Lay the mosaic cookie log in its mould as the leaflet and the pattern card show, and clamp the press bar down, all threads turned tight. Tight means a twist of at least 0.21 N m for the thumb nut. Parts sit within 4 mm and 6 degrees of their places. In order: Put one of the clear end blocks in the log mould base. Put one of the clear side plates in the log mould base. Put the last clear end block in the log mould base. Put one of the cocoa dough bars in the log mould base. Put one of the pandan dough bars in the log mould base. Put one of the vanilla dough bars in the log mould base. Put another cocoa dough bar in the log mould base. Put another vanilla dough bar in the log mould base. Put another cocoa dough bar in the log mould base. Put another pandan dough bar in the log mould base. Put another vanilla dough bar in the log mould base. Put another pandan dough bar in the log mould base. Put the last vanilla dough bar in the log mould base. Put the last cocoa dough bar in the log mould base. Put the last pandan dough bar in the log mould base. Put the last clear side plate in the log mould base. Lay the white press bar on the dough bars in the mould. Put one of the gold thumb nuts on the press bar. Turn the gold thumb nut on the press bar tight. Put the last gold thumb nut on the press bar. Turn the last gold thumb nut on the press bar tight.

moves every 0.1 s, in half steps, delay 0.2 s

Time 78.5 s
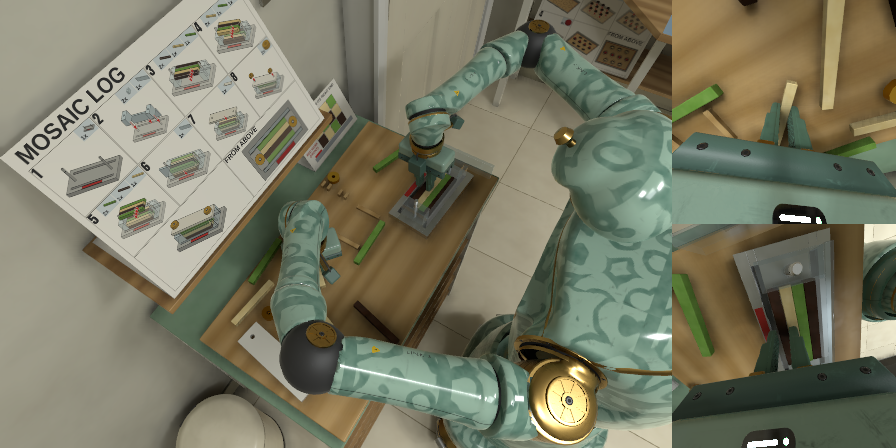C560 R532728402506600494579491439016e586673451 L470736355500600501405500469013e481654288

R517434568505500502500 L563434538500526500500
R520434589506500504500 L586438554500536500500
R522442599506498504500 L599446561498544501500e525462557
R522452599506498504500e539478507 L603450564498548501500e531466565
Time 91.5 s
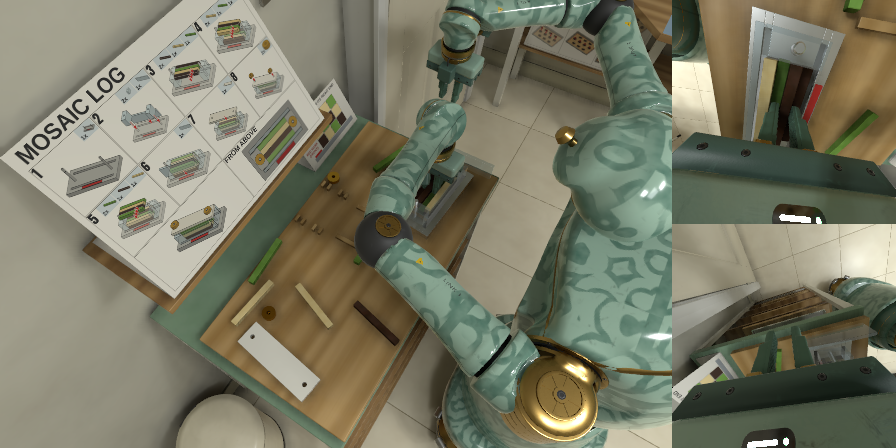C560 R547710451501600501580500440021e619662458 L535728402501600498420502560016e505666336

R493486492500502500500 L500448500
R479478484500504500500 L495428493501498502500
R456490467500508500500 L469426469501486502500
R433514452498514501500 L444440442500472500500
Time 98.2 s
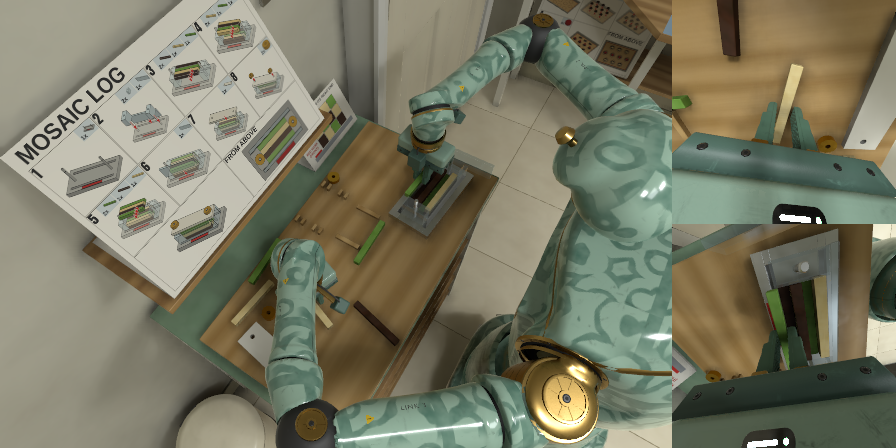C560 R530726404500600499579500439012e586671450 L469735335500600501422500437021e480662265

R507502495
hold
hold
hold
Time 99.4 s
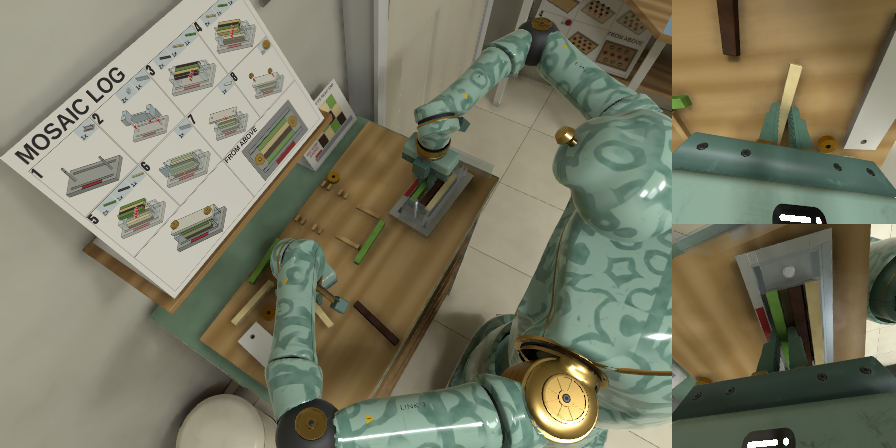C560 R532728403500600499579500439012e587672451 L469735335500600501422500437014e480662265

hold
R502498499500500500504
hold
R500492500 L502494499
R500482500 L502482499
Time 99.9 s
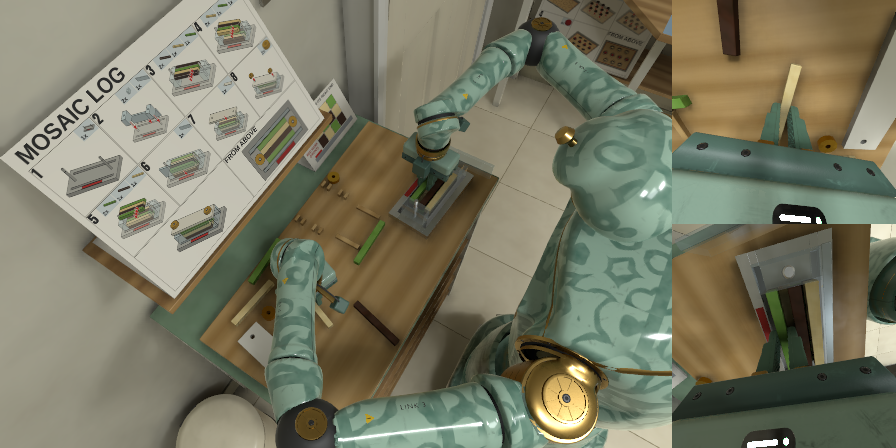C560 R532728403500600499579500439016e587672451 L468735335500600501422500437012e480662265

R504462505 L510466509500506500500
R512438515 L526452529499514498500
R527428537 L545450554499524498500
R546434568 L563458577499536498500
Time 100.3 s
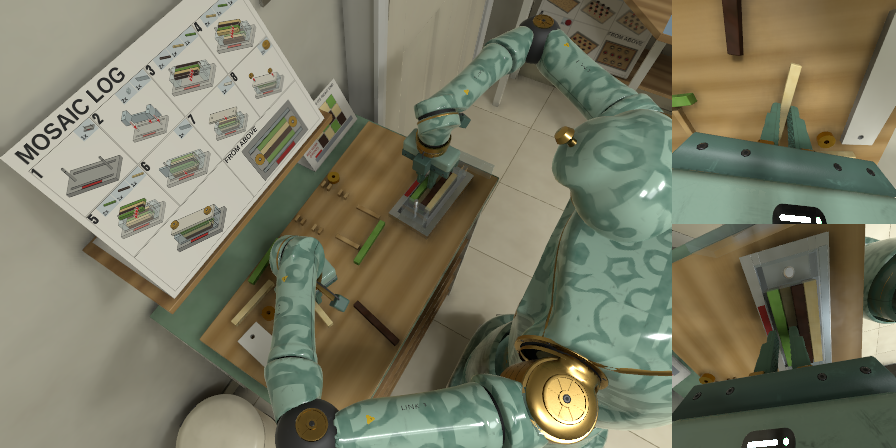C560 R532724403500600500579500439016e587670451 L469731336500600501421501438012e480660265

R561446590501500497500 L574466590499546498500
R569458600 L577472593499552496500
R570470598 L577476593499556496500
R569478594502500499500 L577478593500558496500
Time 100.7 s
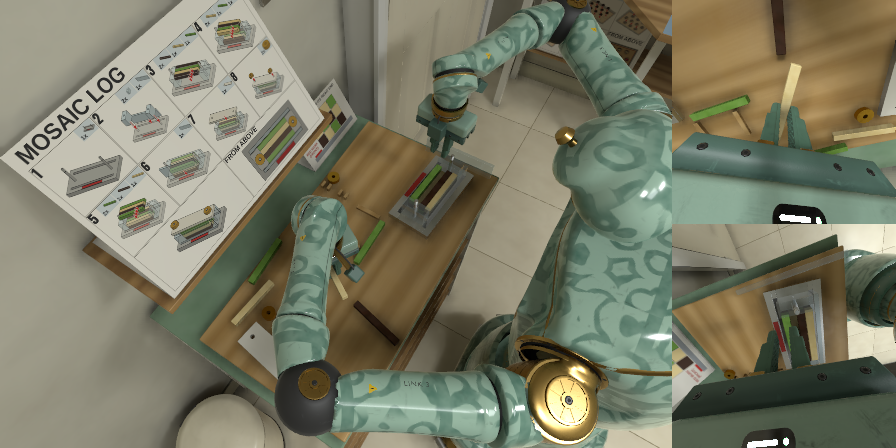C560 R543709418500600500579500439016e608661457 L484721353502600499407502464012e480654284

R562490586 L577480593500560496500
R550502573 L577482593500560496500
R536514553 L577482593502558495500
R522522530 L577484593502556495500
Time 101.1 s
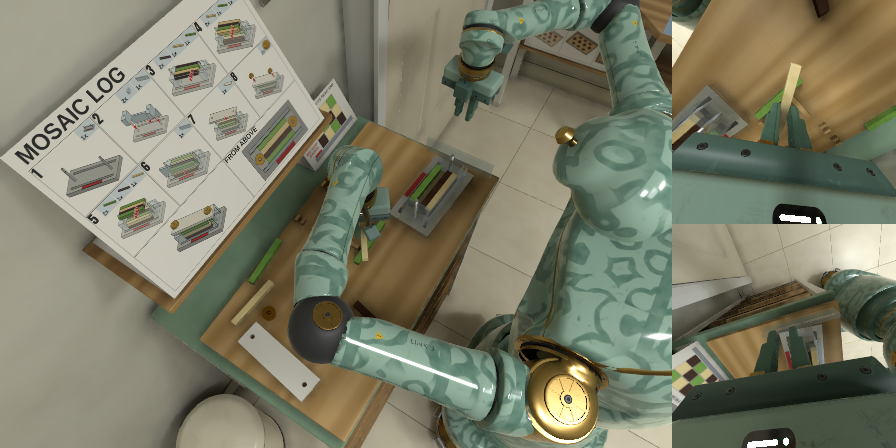C560 R556706437500600500579500439016e627662457 L500717373504600497400505507012e485655306

R511522513 L575488594502550495500
L572494591502544495500
R502502499502500499500 L566500580503536497500
L554506565504528499500
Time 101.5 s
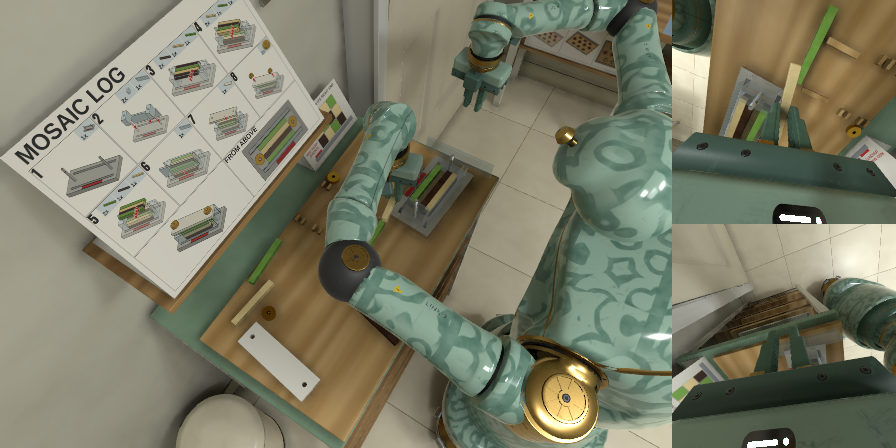C560 R560709443500600500579500439016e631664457 L515714390507600495409508541012e494657322

L539512547502516499500
L524520530502506499500
R500498500 L510518515
hold
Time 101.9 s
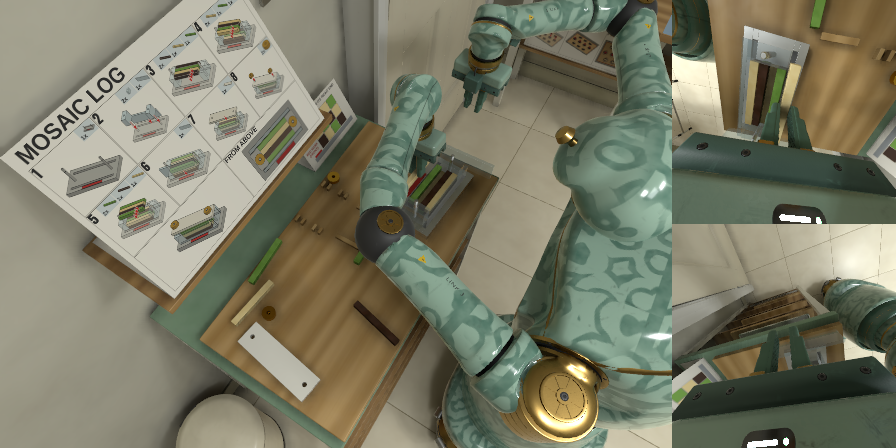C560 R560710443501600501579500439016e631664457 L527716404508599494421510560012e506661337

hold
hold
L500500500
L500506500501500502500
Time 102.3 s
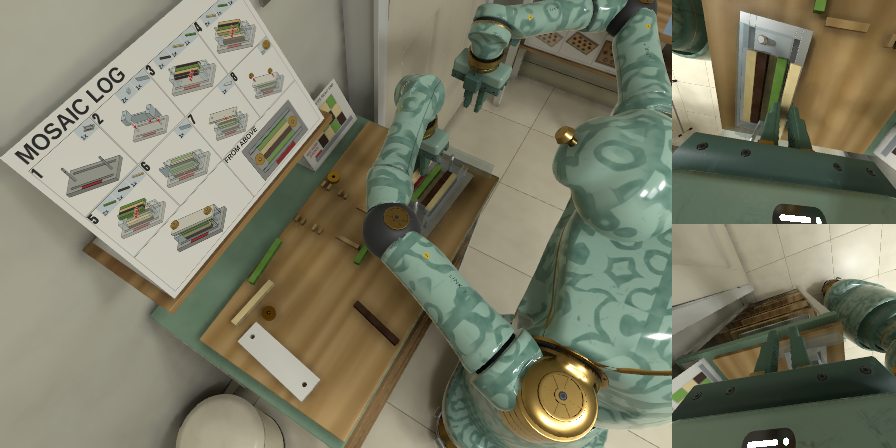C560 R560710443501600501579500439016e631664457 L529718407508600495421510560012e508663338

L502528499
L503546497
L510536492
L516512486500500500500
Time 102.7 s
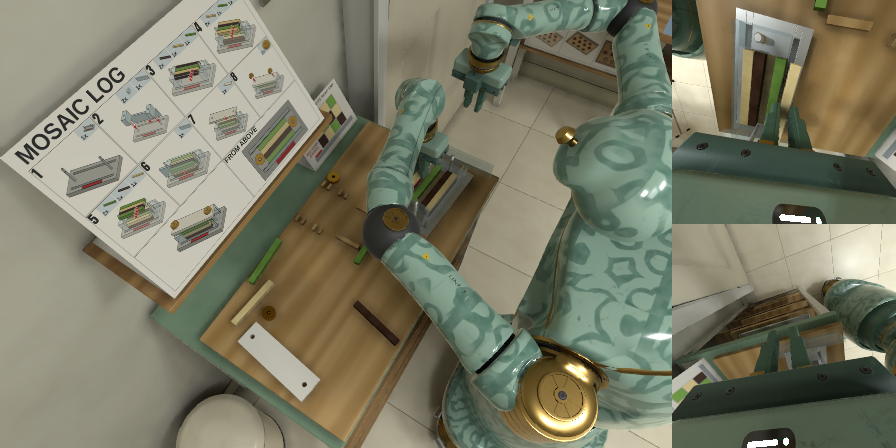C560 R560710443501600501579500439016e631664457 L529724407507600495421509560012e508666339

L518500485
L513498489
L507498495
hold
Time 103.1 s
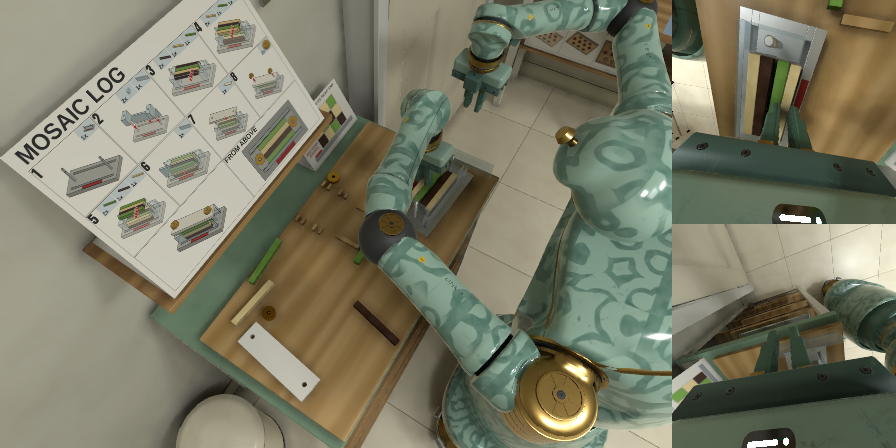C560 R560710443501600501579500439016e631664457 L532725404507600495421509560012e506667338

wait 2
L501500497500500500504
hold
L500496500
L500486500
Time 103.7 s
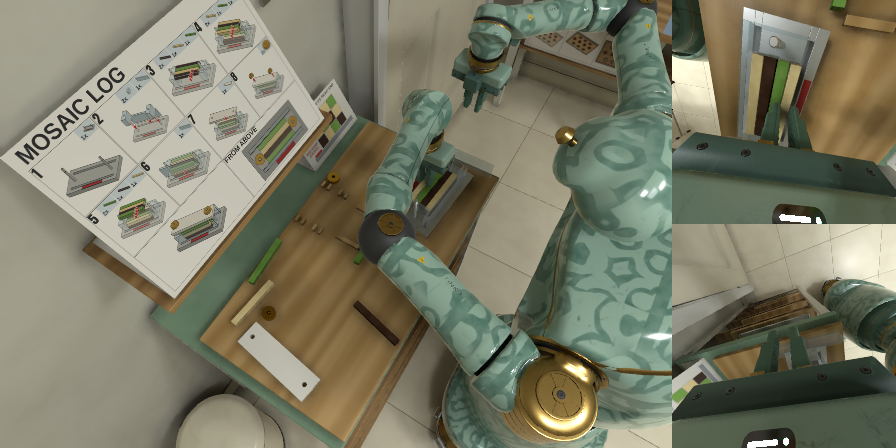C560 R560710443501600501579500439016e631664457 L532725404507600495421509560013e506667337

L499474498504500500500e496476495
L494460489514500503500
L488448479525500504500
L481448471532500505500
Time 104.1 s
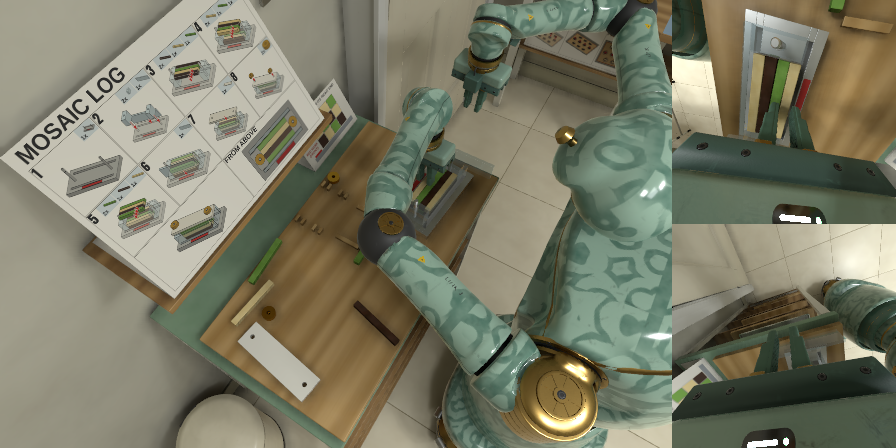C560 R560710443501600501579500439016e631663457 L532723404507600496421508560016e506664337

L479454465537500508500
L478458463537500508500
L480460463537502508500
L478462463537502508500
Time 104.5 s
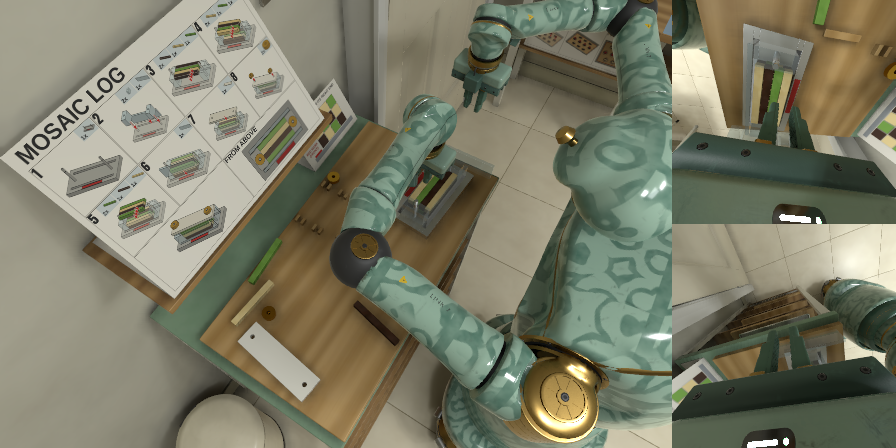C560 R560710443501600501579500439016e631663457 L528713399503598518421491560016e494658323

L477464462539500507500
L477468460536500506500
L478470459533500507500
L479480461526500507500
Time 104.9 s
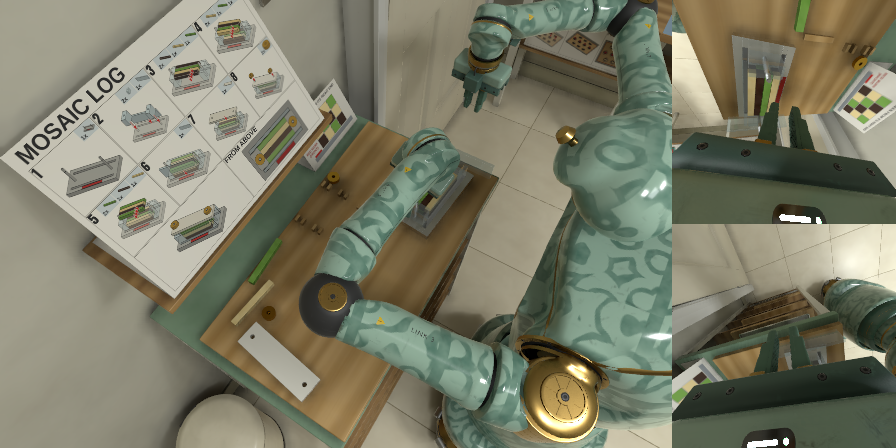C560 R560710443501600501579500439016e631663457 L523704391497589545422470555016e484659305

L482494464521500505500
L487510477514500503500
L494518489
L499514498
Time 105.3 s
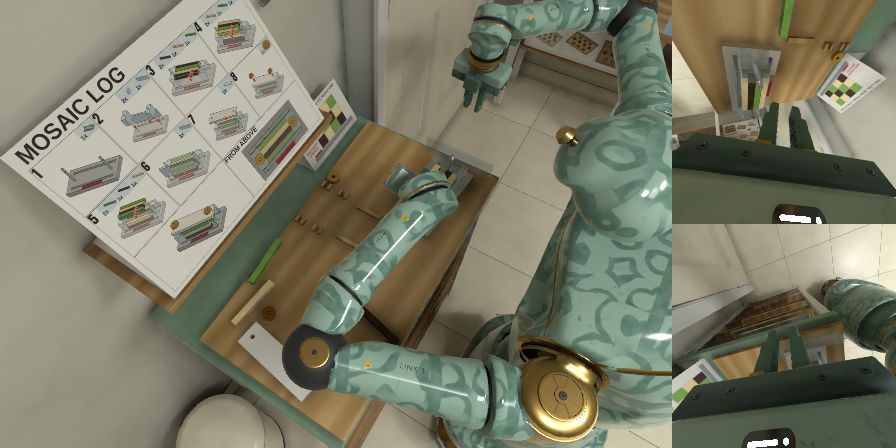C560 R560710443501600501579500439016e631663457 L518700383494578563424456547016e479664289

L502504499500500500500
hold
hold
hold
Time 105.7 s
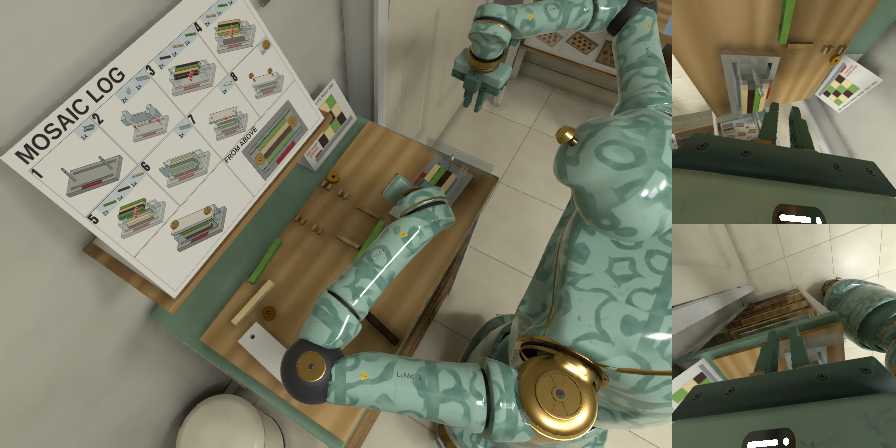C560 R560710443501600501579500439016e631663457 L518703381493576565424454546016e479667287

L499498503503500501500
L494492507507502502500
L488484513514506503500
L480474520522508507500e499510479
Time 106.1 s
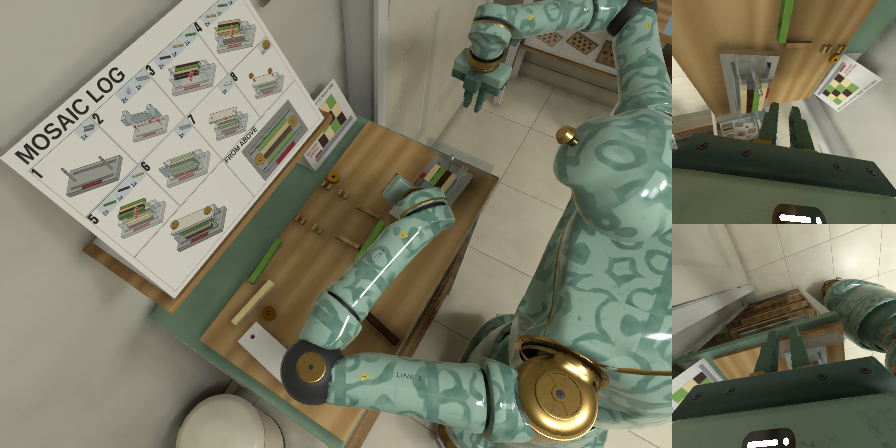C560 R560710443501600501579500439016e631663457 L517703382493575566424453545016e479667287

L471464526528510513500e495506468
L463452527535514519500e497512463
L456442525541518525500e498518454
L451434518546520532500e501520446
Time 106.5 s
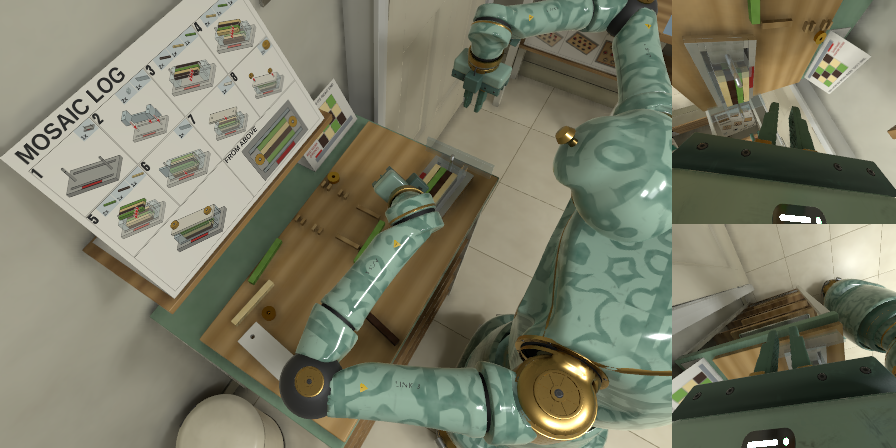C560 R560710443501600501579500439016e631664457 L512697387493562578431441541016e478669283

L450426510548520544500e502522442
L452422496550522554500e507522438
L456424484550524565500e510524435
L463430469547524574500
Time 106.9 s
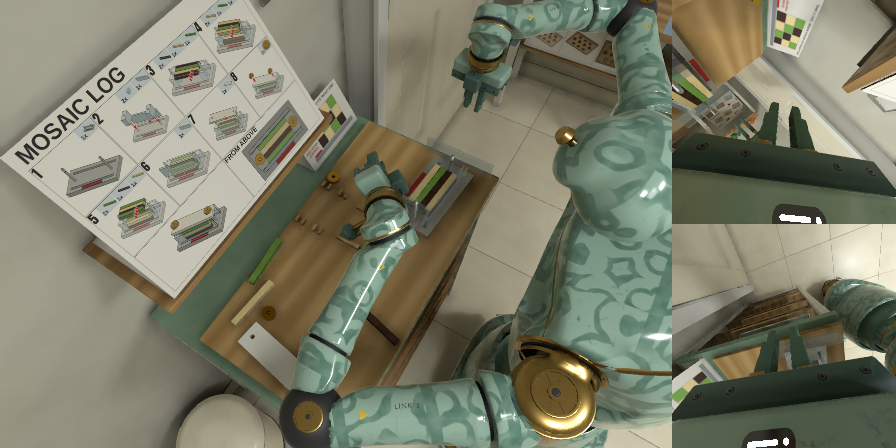C560 R560710443501600501579500439016e631664457 L502682390493531595456414526016e478673272

L477442455541524583500
L490460444536524591500
L500480436531524595500
L510504430523524596500
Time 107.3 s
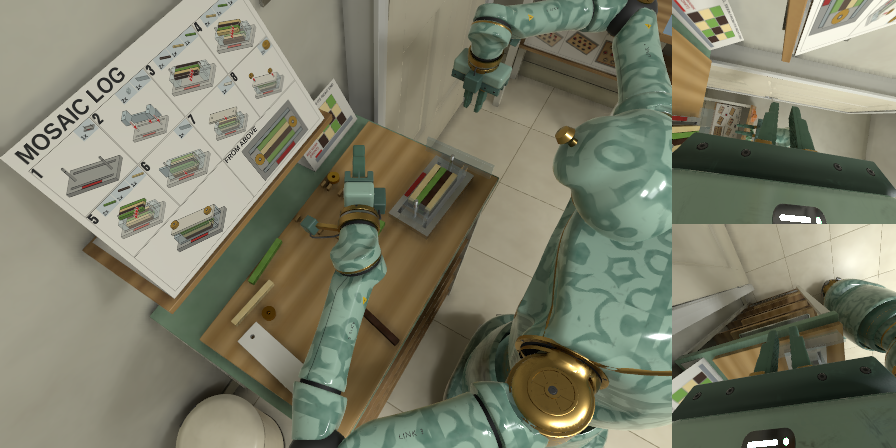C560 R560710443501600501579500439016e631664457 L495669383503499600512401498016e481677258

L517528430513526593500
L519546429506526592500e528506443
L518562427501526585500
L513574427496526576500
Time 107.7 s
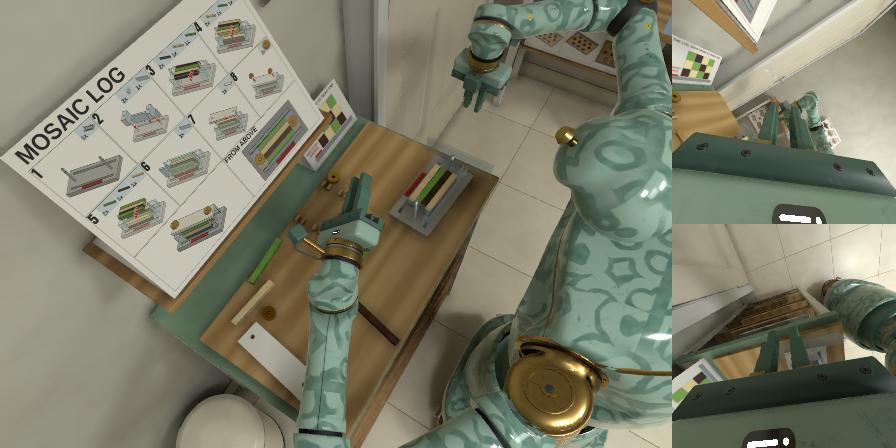C560 R560710443501600501579500439016e631664457 L497673366527495596575439476016e487679241

L510576430491526567500
L507574433488524560500
L503568439486522548500
L500558447486520537500
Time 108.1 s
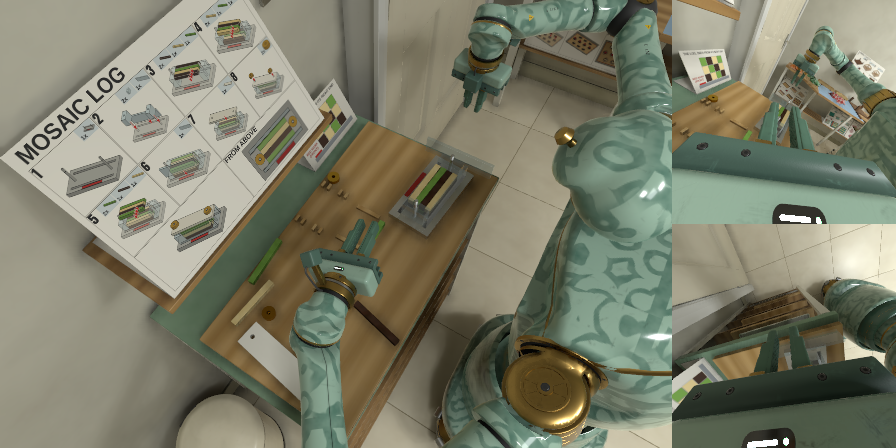C560 R560710443501600501579500439016e631664457 L499688352541517590591481463016e493678231

L499544458489516528500e513502484
L500530470492510518500
L501514485495506510500
L500504496
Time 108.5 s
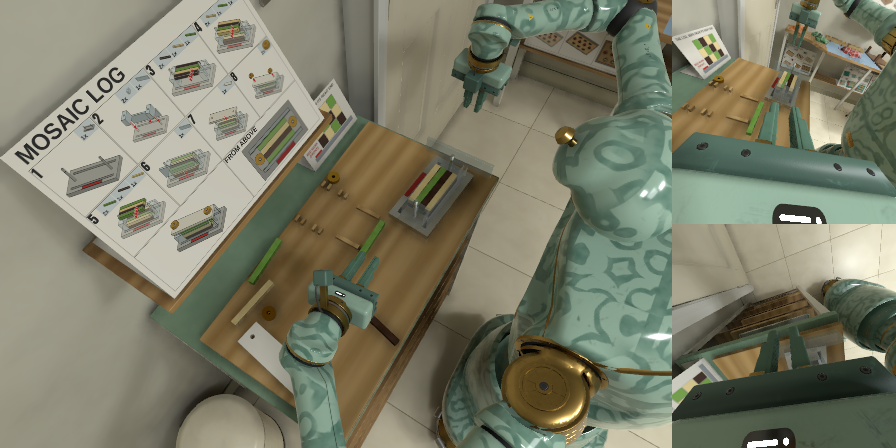C560 R560710443501600501579500439016e631664457 L498698343545532584589497454016e496678228

hold
hold
hold
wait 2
L502500499
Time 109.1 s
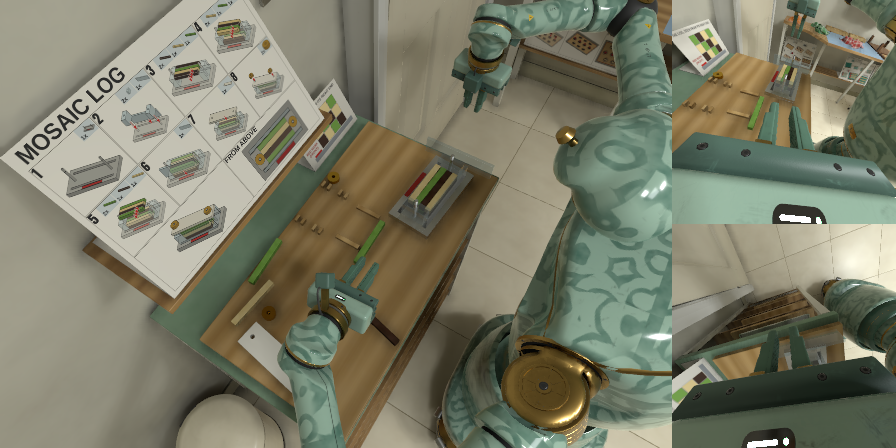C560 R560710443501600501579500439016e631663457 L498699342545535582588499453016e496678227

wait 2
L482500504498500501505
L460506508496500501500
L437526513495500504500
L417546518492500507500
L406560522488500509500
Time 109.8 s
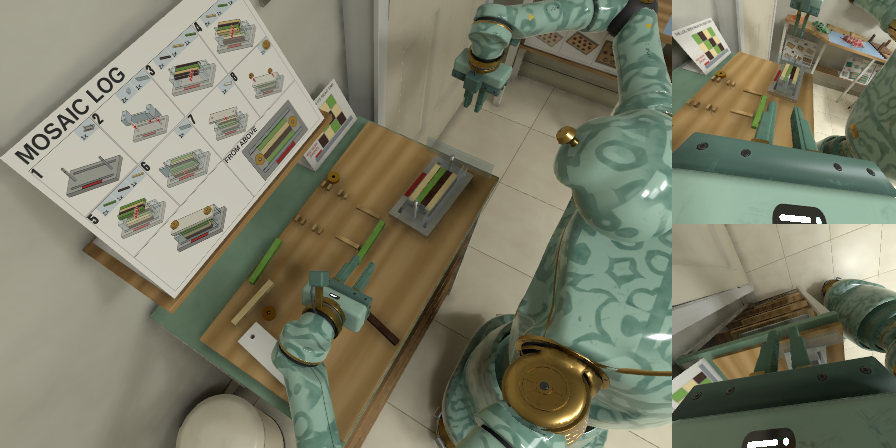C560 R560710443501600501579500439016e631663457 L493700343545536582588498452021e494679231

L400566524486500507500
L399566527486500509500
L396562530487498511500
L397554534486498509500e467504589
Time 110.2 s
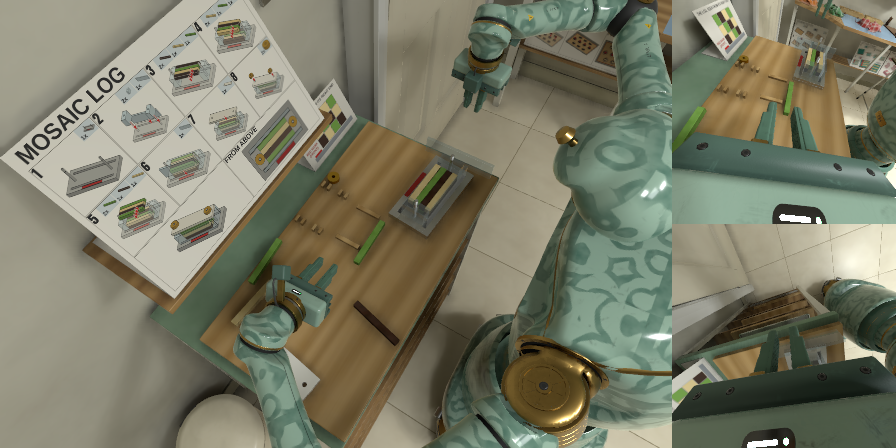C560 R560710443501600501579500439016e631663457 L475711347544544579588499452021e488683241

L400542535488498509500e470498598
L412532533489498506500
L428522529493498505500
L448518521
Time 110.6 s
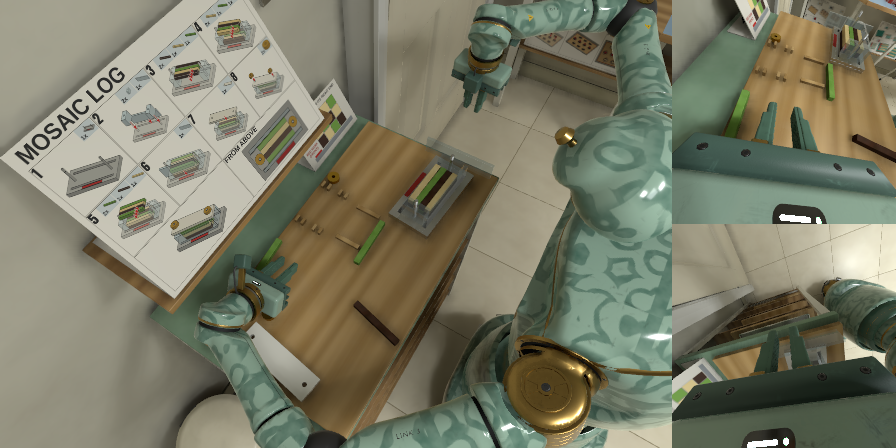C560 R560710443501600501579500439016e631664457 L454723354541553574588500452021e481685260

L465510515
L482504509
hold
L500500500
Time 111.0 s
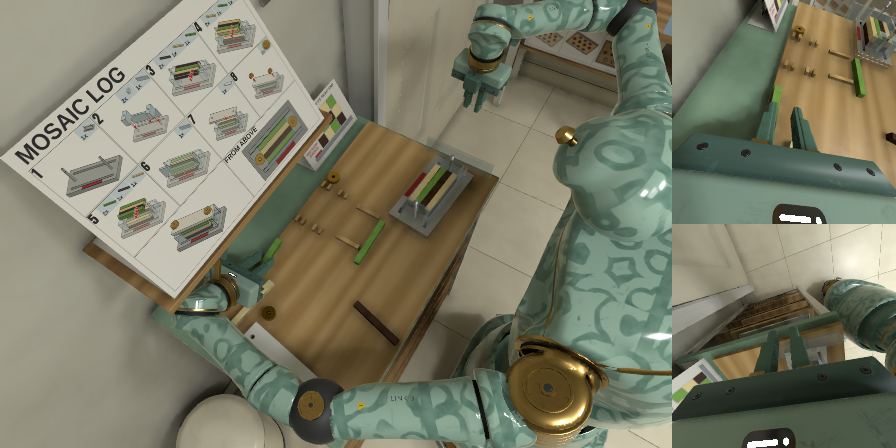C560 R560710443501600501579500439016e631663457 L442727360540555573588500452021e479685278

hold
hold
hold
L498510505
L495520510500498500500
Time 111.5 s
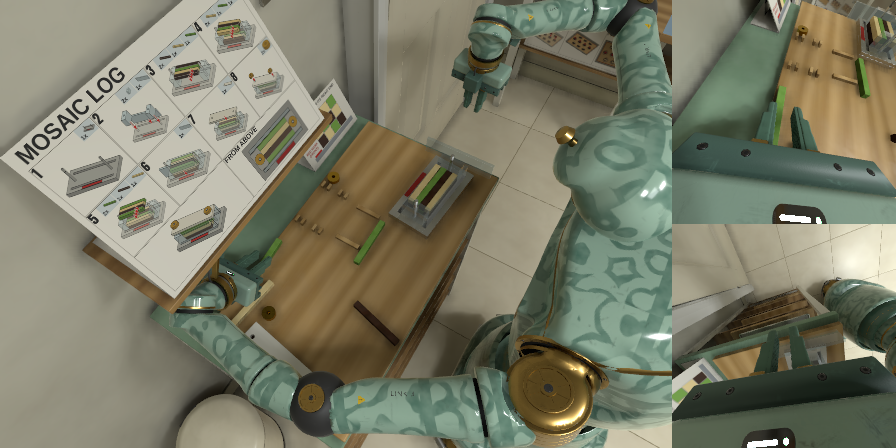C560 R560710443501600501579500439016e631663457 L442727360539556573588500453021e479685278

L496526508
L499526503
L499524498
L500518500
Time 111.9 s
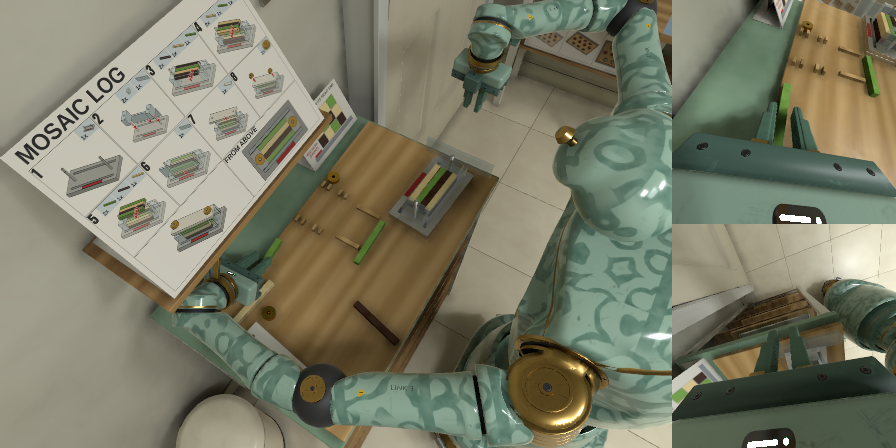C560 R560710443501600501579500439016e631663457 L441731361539556573588500453021e480687282

L500510500
hold
hold
L502498499
